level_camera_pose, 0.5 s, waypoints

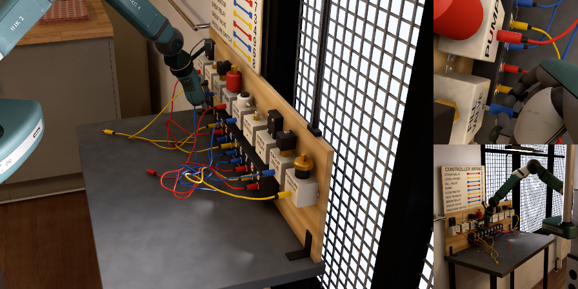R -29 655 1426, 35 52 78, 7 82 -57, 0, tips 19 36 106, 19 58 107, 6 44 63. Base. Camera 808, 0 50 87, 100 0 0
R493664606535552578507582443000t500500500i500500500m500500500 B500500500

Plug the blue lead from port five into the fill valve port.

R494664607535552578507582443000t502517489i503483489
